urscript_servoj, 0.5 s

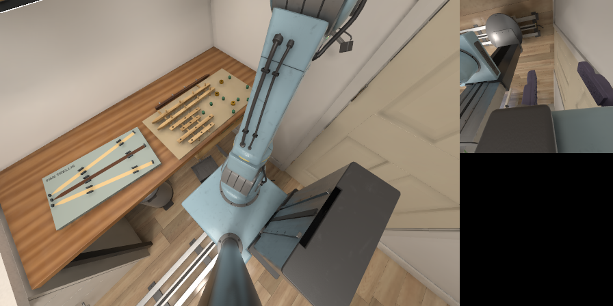R joints 78 12 0 99 -23 82 -104, 151 -427 1206, 0 0 -100, 5 -100 0, 60. Torso joints 579. Base. Camera -17 140 1546, 30 -32 -90, -72 -69 0
servoj([1.3615, 0.2076, 0.0017, 1.7337, -0.4075, 1.4225, -1.8176])
rq_move(43)
set_torso([0.579])
set_base([0.000, 0.000, 0.0000])

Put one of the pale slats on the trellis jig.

servoj([1.1573, 0.1882, 0.1379, 1.9661, -0.3516, 1.1623, -1.7261])
rq_move(164)
set_base([0.000, 0.000, -0.0001])
